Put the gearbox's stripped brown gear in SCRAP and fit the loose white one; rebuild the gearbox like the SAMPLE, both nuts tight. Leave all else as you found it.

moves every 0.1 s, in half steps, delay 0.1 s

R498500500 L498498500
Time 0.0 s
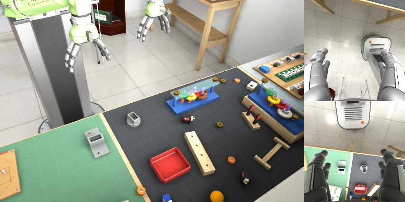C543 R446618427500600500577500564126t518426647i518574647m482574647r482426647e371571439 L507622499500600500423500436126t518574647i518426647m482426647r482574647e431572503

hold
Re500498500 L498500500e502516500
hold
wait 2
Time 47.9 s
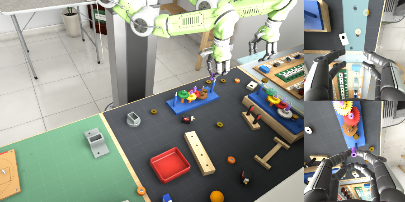C543 R579638448516599505471500596007t519488646i518511646m482506644r482494644e497594469 L633634481499600500450500587038t519526646i518473646m482473646r482526645e568592518

R517500513
R503498504500502498500 L496496501
hold
hold
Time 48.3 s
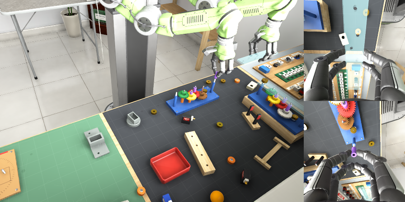C543 R582639450517598504474500596007t519488646i518511646m482506644r482494644e499593469 L633634481500600500450500587038t519526646i518473646m482473646r482526645e568591518

hold
hold
R498508502
R498518502
R496524503
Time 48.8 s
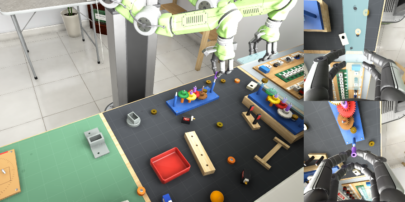C543 R582640450517598504474500596007t519488646i518511646m482506644r482494644e498594469 L633634481499600500450500587038t519526646i518473646m482473646r482526645e568591518

R496526501t500506497i500491496m500495497r500505498
R498520500t500502499i500497499m500498499r500502499
R498510500t500499500i500501500m500501500r500499500
R498502500t500499500i500501500m500501500
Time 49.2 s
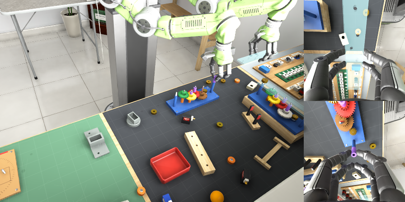C543 R582645450517599504474500596008t519487646i518511646m482506644r482493644e498595469 L633634481500600500450500587038t519526646i518473646m482473646r482526645e568591518

Rt500498500i500502500m500502500r500498500
Rt500498500i500502500m500502500r500498500
Rt500495500i500506500m500507501r500494501
Rt500496500m500509501r500492501
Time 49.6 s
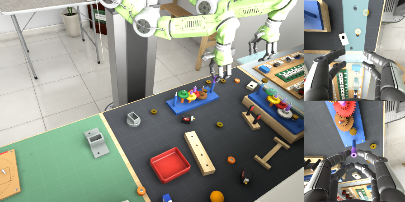C543 R582645450517598504474500596013t519485646i518514646m482508644r482491644e498595469 L633634481499600500450500587038t519526646i518473646m482473646r482526645e568591518

Rm500508501r500492501
Rm500506501r500494501
R496498501r500497501
Rm500502501r500498501
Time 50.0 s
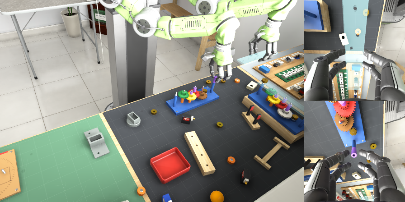C543 R582645450517598504474500596022t519481646i518519647m482518646r482482646e498595469 L633634481499600500450500587038t519526646i518473646m482473646r482526645e568591518

hold
hold
R498472500
R493450497500502500500
R478458488500508500500
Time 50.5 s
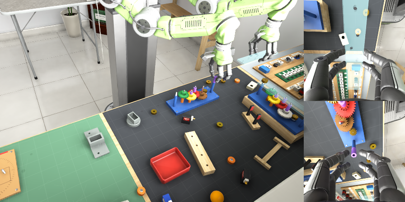C543 R582641450517598504474501597022t519481646i518519647m482519647r482481646e498594469 L633634481499600500450500587038t519526646i518473646m482473646r482526645e568591518

R457482475500514502500
R436500456500520500500
R419516443500526500500
R410524438502530500500
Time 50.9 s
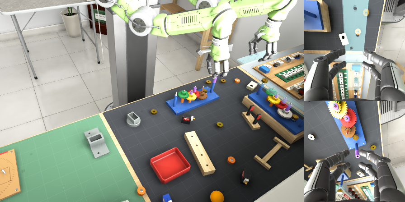C543 R573638444517598502483501599022t519481646i518519647m482519647r482481646e492595469 L633634481499600500450500587038t519526646i518473646m482473646r482526645e568591518

R413524442500528502500
R434518457500522502500
R454514471500516500500
R477506486498508500500
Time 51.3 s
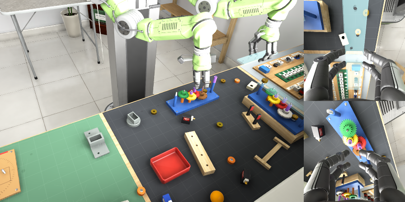C543 R555643432518598500505499600022t519481646i518519647m482519647r482481646e479599470 L632634481500600500450500587038t519526646i518473646m482473646r482526645e568591518

R491502495
hold
hold
hold
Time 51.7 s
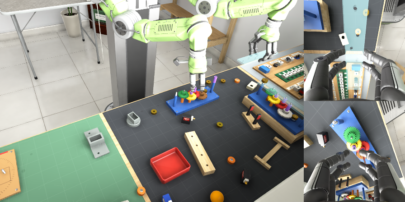C543 R554644430517598499507500600022t519481646i518519647m482519647r482481646e478599470 L633634481499600500450500587038t519526646i518473646m482473646r482526645e568591518

R498512500
R500526500
R498530500
R498526500t500502500i500497500m500497500r500502500
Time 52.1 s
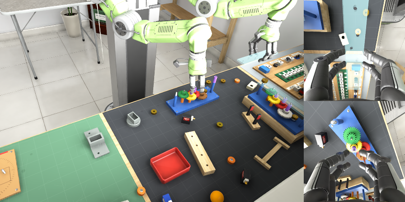C543 R554647430517598499507500600022t519481646i518519647m482519647r482481646e478600470 L633634481500600500450500587038t519526646i518473646m482473646r482526645e568591518

R498518500t500504500i500495500m500495500r500504500
R498510500i500495500m500495500r500504500
Rt500504500i500495500m500495500r500504500
Rt500504500i500495500m500495500r500505500
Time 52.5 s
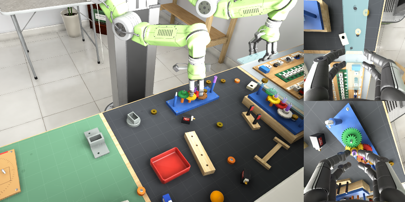C543 R554651430517599499507500600015t519484646i518515647m482515647r482484646e478601470 L633634481500600500450500587038t519526646i518473646m482473646r482526645e568591518

Rt500504500i500499500
Rt500502499i500495498m500496498r500504498
R498496500t500505497i500489495m500492495r500507496
R498478500t500505497i500488495m500491496r500508496
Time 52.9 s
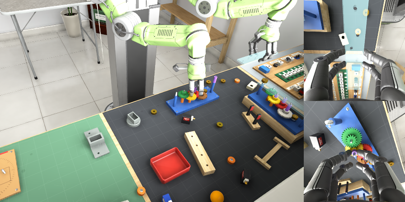C543 R554651430517598499507500600010t519487646i518513647m482510646r482489646e478601470 L633634481500600500450500587038t519526646i518473646m482473646r482526645e568591518

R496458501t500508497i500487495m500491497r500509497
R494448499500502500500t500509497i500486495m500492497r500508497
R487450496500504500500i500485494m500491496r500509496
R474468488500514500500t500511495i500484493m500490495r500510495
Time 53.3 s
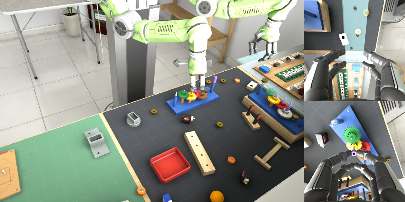C543 R553644430518598498507500600007t519488646i518511646m482505644r482493644e478599470 L633634481499600500450500587038t519526646i518473646m482473646r482526645e568591518

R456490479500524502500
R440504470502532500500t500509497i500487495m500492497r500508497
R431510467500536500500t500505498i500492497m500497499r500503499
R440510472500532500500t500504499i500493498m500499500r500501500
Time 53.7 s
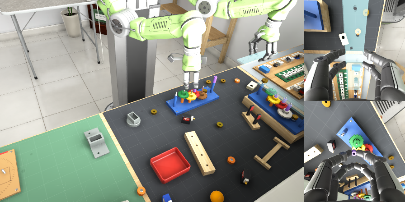C543 R543641425517598496527500596002t519490645i518508645m482505644r482493644e471599472 L633634481499600500450500587038t519526646i518473646m482473646r482526645e568591518

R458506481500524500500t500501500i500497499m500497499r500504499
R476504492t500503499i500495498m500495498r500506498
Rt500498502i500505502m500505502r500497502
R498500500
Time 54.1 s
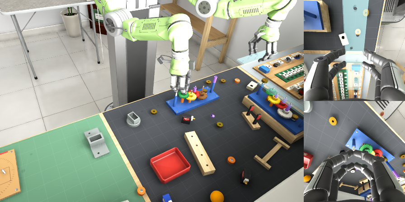C543 R536642421517598493540499592000t519492645i518505644m482506645r482493645e469599474 L632634481500600500450500587038t519526646i518473646m482473646r482526645e568591518

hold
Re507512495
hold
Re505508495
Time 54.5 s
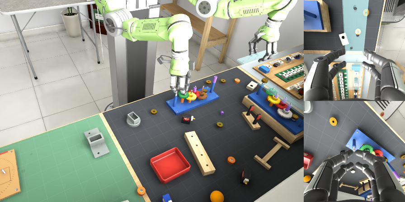C543 R536642421516598493540500592004t519489647i518510646m482510646r482490646e469600474 L633634481500600500450500587038t519526646i518473646m482473646r482526645e568591518

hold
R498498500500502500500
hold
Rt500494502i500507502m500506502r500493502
